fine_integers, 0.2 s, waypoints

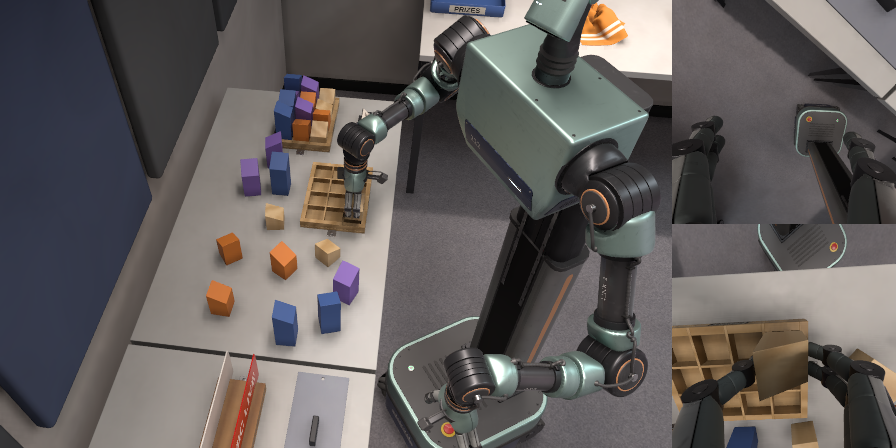R 270 -329 77, 0 0 -100, 55 83 -1, 42, tips 0 -29 145, 12 30 146, -12 30 146. L 403 341 167, 0 0 -100, 0 -100 0, 126, tips 0 75 145, 12 -74 147, -12 -74 147. Base. Camera 806 681 1365, -28 -58 -77, -90 43 0
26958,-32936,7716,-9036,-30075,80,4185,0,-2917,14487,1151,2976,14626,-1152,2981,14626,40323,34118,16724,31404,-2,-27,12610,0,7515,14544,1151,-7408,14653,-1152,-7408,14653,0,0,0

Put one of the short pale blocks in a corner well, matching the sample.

27136,-33142,7294,-9026,-30077,81,2686,0,-427,13580,1152,880,14027,-1151,885,14027,40348,34134,16711,31406,-1,-15,12610,0,7516,14544,1151,-7410,14652,-1152,-7410,14652,-17,-3,0
